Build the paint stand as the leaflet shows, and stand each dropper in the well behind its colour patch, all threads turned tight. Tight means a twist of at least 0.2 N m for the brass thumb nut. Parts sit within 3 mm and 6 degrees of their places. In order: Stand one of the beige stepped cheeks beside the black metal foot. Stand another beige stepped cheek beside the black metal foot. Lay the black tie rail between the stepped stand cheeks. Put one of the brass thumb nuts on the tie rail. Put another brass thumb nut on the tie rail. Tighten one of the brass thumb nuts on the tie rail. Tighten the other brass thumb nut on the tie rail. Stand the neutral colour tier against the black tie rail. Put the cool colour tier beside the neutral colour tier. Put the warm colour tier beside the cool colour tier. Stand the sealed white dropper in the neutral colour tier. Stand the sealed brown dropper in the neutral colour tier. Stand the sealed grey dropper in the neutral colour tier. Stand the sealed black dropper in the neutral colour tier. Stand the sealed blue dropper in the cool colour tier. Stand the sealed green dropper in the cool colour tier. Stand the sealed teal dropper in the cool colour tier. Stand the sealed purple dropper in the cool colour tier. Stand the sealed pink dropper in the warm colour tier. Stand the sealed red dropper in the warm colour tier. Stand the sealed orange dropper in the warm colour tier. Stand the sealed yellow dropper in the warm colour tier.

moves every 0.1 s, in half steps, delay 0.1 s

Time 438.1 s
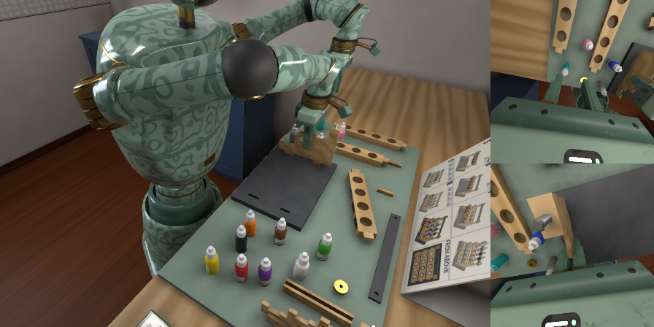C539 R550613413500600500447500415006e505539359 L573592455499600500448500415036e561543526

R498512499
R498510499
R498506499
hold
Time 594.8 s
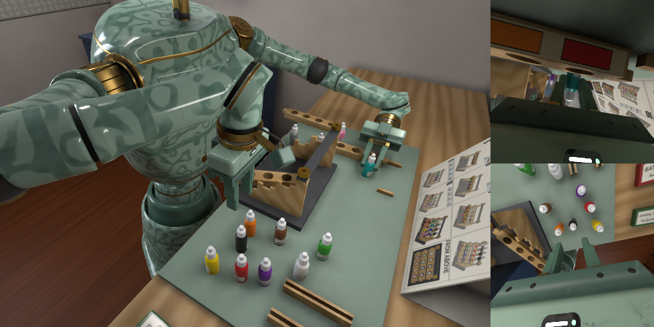C539 R503591340501600501446501416036e439543306 L590621399454549426585501448024e568588494

hold
hold
R499498502500496500500 L499496502
R503500511500486500500 L502484507
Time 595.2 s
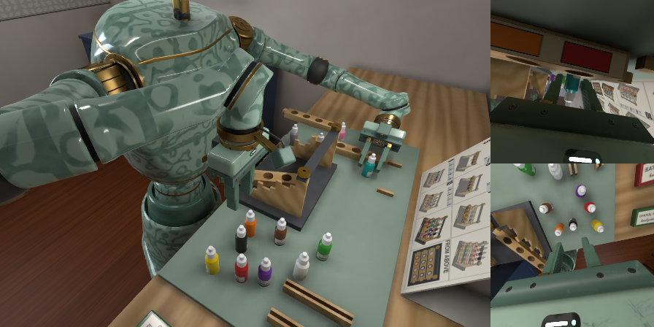C539 R503591340500600501446501416036e439543306 L590622399454549426585501448036e568588494

R505504525500472500500 L508468515
R507508538500458500500 L515450526505500497500
R507514544500450500500 L518438535509502492500
R510518547500444500500 L520432544510508480500
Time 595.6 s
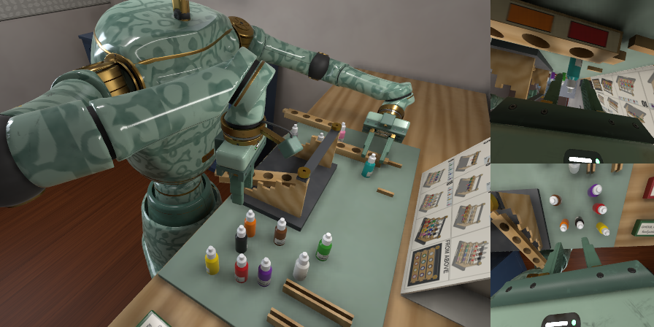C539 R505593346500600501467501405036e443543306 L593614403455552427585501448036e569585496

R510520549500440500500 L518434552511518466500
R511520552500440500500 L506440556512534449500
R511520552501442498500e548528509 L493448556513546439500
R511520552501440498500 L481458561511560432500
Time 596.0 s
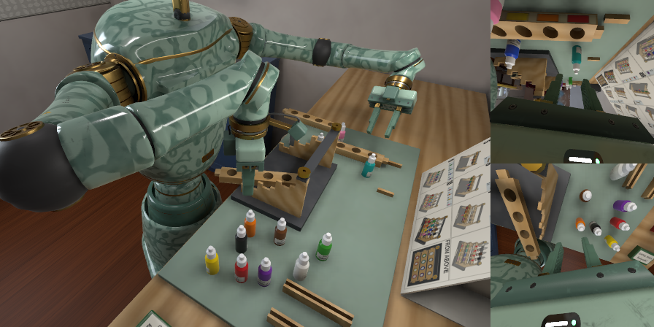C539 R507596355500600500504500400036e452546307 L596602412459566437577487437036e571574502

R510520549500440500500 L474470565511572430500
R511520552500440500500 L469480578515582431500
R511520552501440498500 L470488589518588436500
R509520551501440498500 L468496595520592443500
